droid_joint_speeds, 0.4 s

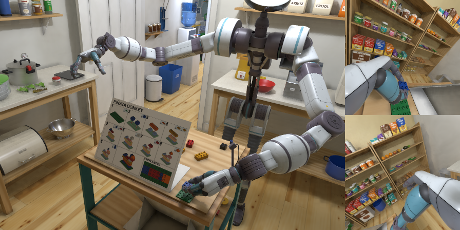R joints 14 65 22 88 83 -52 45, 681 -692 1201, 52 62 -59, 76 -64 0, 119, tips 21 -14 152, 30 130 154, 6 130 155. L joints 64 30 -62 70 93 -27 27, 862 15 932, -4 -82 -57, -100 4 1, 12, tips 22 -37 152, 24 -83 154, 8 -56 78. Torso joints 546. Base. Camera 1573 311 1628, -78 -43 -45, -51 86 6

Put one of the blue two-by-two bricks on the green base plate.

[0.01, 0.00, -0.01, -0.01, 0.00, 0.00, 0.00, 0.00, 0.000, 0.000, 0.000, 0.000, 0.000, 0.000, 0.000, 0.000, 0.000, -0.04, -0.04, 0.04, -0.08, 0.08, -0.01, -0.14, 1.00, 0.000, 0.000, 0.000, 0.000, 0.000, 0.000, 0.000, 0.000, 0.000, -0.001, 0.000, 0.000, 0.000]
